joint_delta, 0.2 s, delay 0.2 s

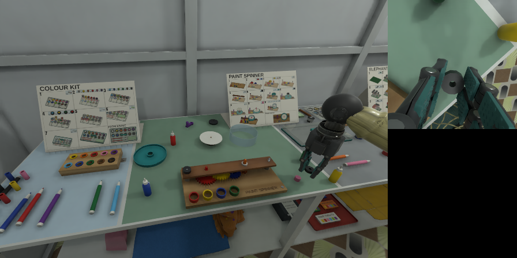R joints 144 96 55 128 -83 -108 -80, 464 -514 867, 0 -1 -100, -91 -42 1, 26. Torso joints 435. Base. Camera 138 -21 1305, 82 -18 -54, -21 -98 0

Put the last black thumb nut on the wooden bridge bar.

R498394485487559568149474 B500500500
